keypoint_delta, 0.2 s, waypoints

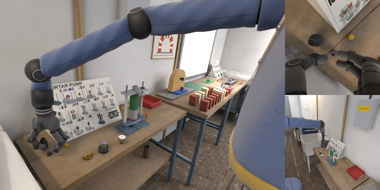R -374 501 596, 0 100 -1, 100 0 1, 22, tips 0 -23 158, 15 21 160, -15 21 160. Base. Camera 528, 3 33 94, 100 -9 0

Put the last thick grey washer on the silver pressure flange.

R499505499505501501496501501t500500500i500500500m500500500 B500500500
